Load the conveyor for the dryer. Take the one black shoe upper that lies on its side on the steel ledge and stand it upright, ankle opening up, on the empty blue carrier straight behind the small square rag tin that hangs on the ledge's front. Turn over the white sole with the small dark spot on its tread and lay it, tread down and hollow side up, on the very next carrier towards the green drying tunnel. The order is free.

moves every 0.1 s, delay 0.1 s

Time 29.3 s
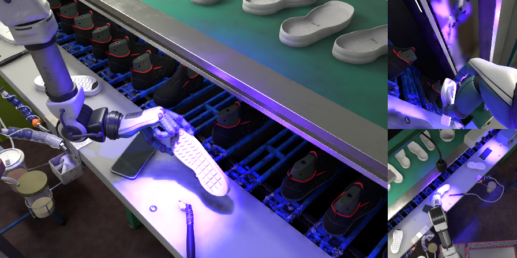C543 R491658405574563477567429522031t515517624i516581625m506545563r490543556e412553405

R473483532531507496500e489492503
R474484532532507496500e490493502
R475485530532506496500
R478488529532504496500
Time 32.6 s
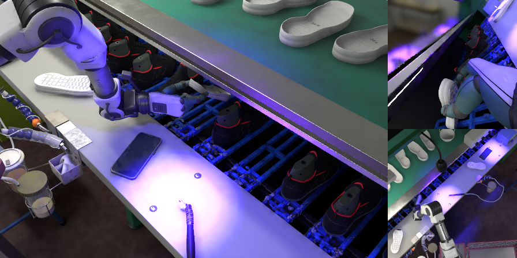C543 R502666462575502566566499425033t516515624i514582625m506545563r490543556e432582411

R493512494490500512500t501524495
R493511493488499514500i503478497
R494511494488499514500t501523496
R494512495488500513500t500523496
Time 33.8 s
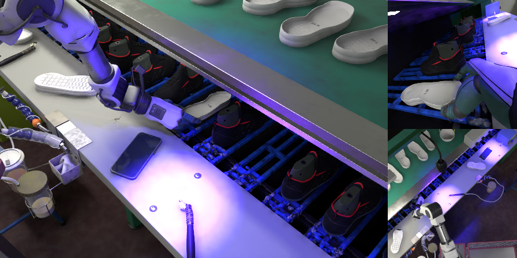C543 R497686457558563553568500426035t516514624i516583626m506545563r490543556e426571411

R500503499
Rt496523496
hold
R499499499
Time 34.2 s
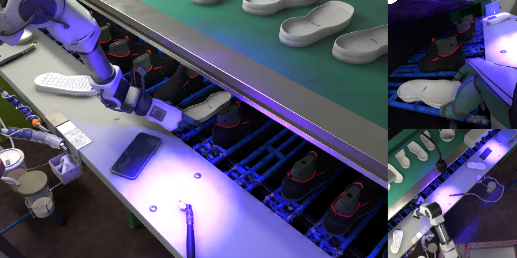C543 R497688457556565552568500426035t519513625i517583626m506545563r490543556e426572412

hold
R499499499499500501500t497518497i500483498
R500497499t499506500i500494500
R500496499t500499500i500501500
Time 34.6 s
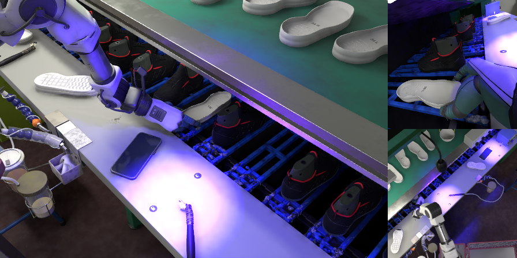C543 R497688457556565551568500426036t518513625i518583626m506545563r490543556e426572412

Rt500497500i500503500
Rt500496500i500505500
Rt499483499i499516499m500501504r500498504
Rt497479498i498519498m500499507r500497506
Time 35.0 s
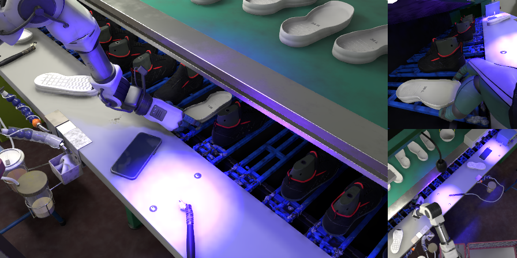C543 R497688457556566551568500426043t518508625i518588626m506545563r490543556e426572412

Rt498486499i498511499m500500506r500497507
Rt498496500i498501500m500500506r500499506
R498497499i499497501m500500502
R497495498m500499504r500501503
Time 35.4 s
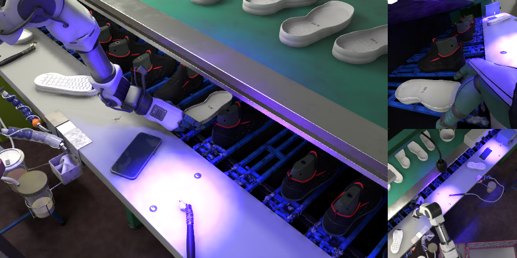C543 R497687457556566551568500426067t516491624i515602625m506545571r490540564e426572412

R495492496m500499503
R491488492499500501500
R486483487498500502500
R480477481497500503500
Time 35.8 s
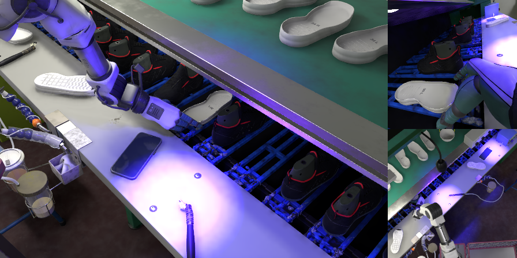C543 R494684455555567550568500426065t515492624i515601625m506544574r490540566e424569411

R475473476495500505500
R470469471493500507500e469461483
R468468470493500508500e465460481
R470470471493500508500
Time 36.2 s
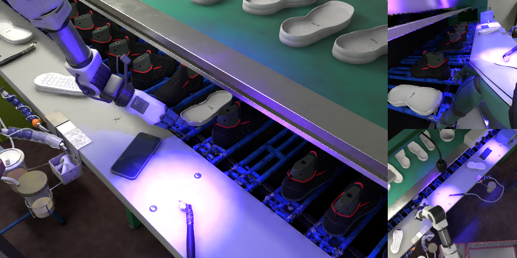C543 R484674445550574545568499426065t515492624i515601625m506544574r490540566e414555406

R473474475494500507500
R480481482496500505500
R488488488497500503500
R494494494
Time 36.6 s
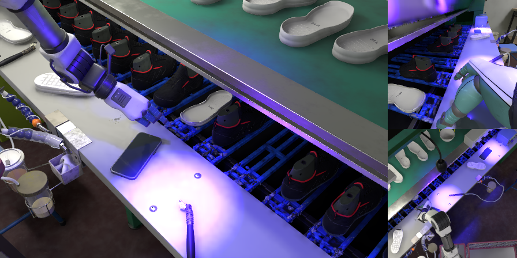C543 R474665436543581540568500427065t515492624i515601625m506544574r490540566e401543400

hold
R499498499
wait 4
R500498498
hold
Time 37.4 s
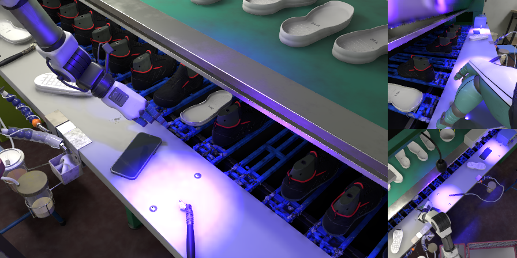C543 R473665435542582539568500427065t515492624i515601625m506544574r490540566e398541400

hold
hold
hold
hold
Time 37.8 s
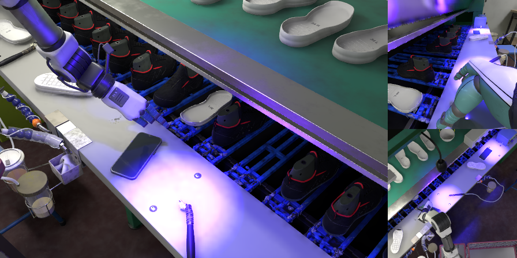C543 R473665435542582539568500427065t515492624i515601625m506544574r490540566e398541400

hold
hold
hold
hold
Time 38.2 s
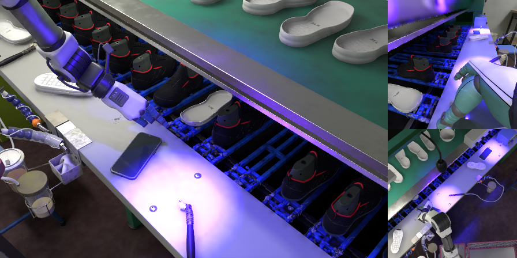C543 R473665435542582539568500427065t515492624i515601625m506544574r490540566e398541400

hold
hold
hold
hold
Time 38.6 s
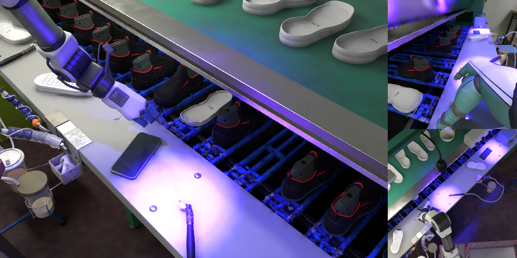C543 R473665435542582539568500427065t515492624i515601625m506544574r490540566e398541400

done
